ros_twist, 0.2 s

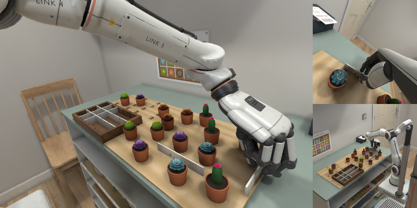R 601 -303 44, -1 -6 -100, 1 -100 6, 13, tips 21 49 177, 33 83 178, 9 84 178, -14 57 94, -30 56 85. Base. Camera 201 -396 375, 61 70 -39, 72 -68 -10

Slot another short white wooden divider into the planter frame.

twist: {linear: {x: 0.001, y: 0.003, z: -0.008}, angular: {x: 0.00, y: 0.00, z: 0.00}}
gripper: {position: 0.013}
thumb: {thumb_x: 0.000, thumb_y: 0.000, thumb_z: 0.000}
index: {index_x: 0.000, index_y: 0.000, index_z: 0.000}
middle: {middle_x: 0.000, middle_y: 0.000, middle_z: 0.000}
ring: {ring_x: 0.000, ring_y: 0.000, ring_z: 0.000}
little: {little_x: 0.000, little_y: 0.000, little_z: 0.000}
cmd_vel: {linear: {x: 0.000, y: 0.000}, angular: {z: 0.00}}
